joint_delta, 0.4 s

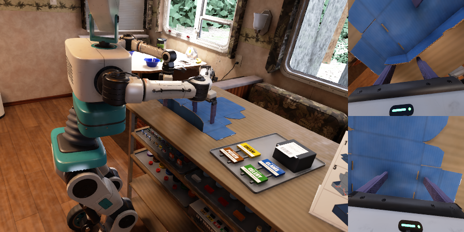R joints 87 8 -91 61 82 -81 44, 592 -27 16, 15 3 -99, 17 -99 0, 128. L joints 91 39 -92 104 91 -88 42, 444 159 40, 0 0 -100, -39 -92 0, 74. Torso joints 317. Base. Camera -179 -1020 628, 45 77 -45, 88 -46 11

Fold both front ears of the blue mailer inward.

R482497492490498513486501 L493472502465496502322478 T502
